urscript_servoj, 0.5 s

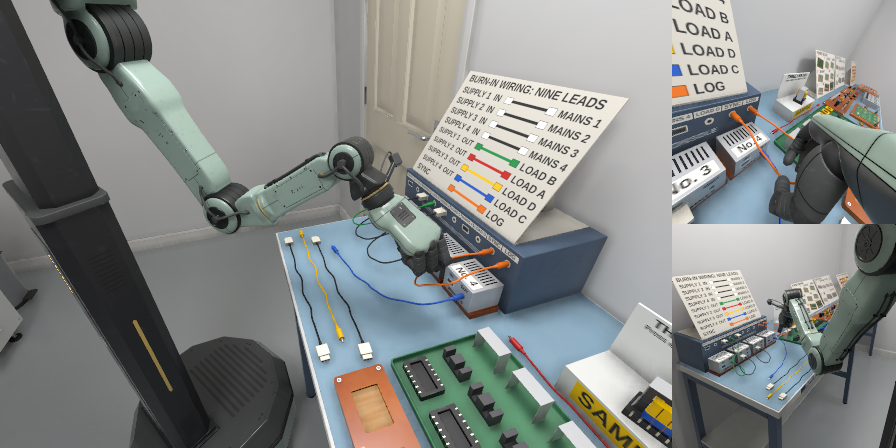R joints 71 24 99 -7 -84 35, 298 -619 118, 27 -6 -96, -21 -98 1, 8, tips 22 37 129, 23 77 131, 8 52 89, -14 48 80. Torso joints 671. Base. Camera -209 -826 547, 64 55 -53, 63 -77 -4
servoj([1.2414, 0.4170, 1.7347, -0.1269, -1.4602, 0.6045])
rq_move(236)
set_thumb([0.022, 0.037, 0.129])
set_index([0.023, 0.077, 0.131])
set_middle([0.008, 0.052, 0.089])
set_ring([-0.014, 0.048, 0.080])
set_torso([0.671])
set_base([0.000, 0.000, 0.0000])

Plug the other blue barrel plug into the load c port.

servoj([1.3057, 0.2785, 1.9091, 0.1831, -1.4966, 0.2546])
set_index([0.023, 0.076, 0.131])
set_middle([0.007, 0.052, 0.089])
set_base([0.000, 0.000, -0.0007])
